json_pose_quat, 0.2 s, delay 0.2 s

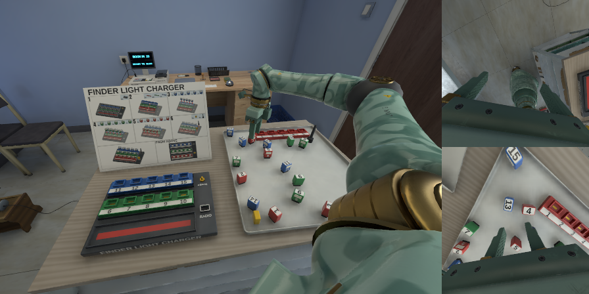R 467 -550 89, 1 2 -100, 20 -98 -2, 41. L 379 377 232, 0 0 -100, 34 -94 0, 110. Base. Head -44 39. Camera 151 -60 469, 56 -54 -62, -69 -72 0
{"right": {"position": [0.467, -0.550, 0.089], "rotation": [0.010, -0.995, -0.100, -0.005], "gripper": 0.041}, "left": {"position": [0.379, 0.377, 0.232], "rotation": [0.001, -0.985, -0.173, 0.002], "gripper": 0.110}, "base": [0.000, 0.000, 0.000], "head": [-0.763, 0.674]}

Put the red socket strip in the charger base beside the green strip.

{"right": {"position": [0.439, -0.668, 0.083], "rotation": [0.007, -0.979, 0.206, -0.008]}, "left": {"position": [0.380, 0.377, 0.231]}}
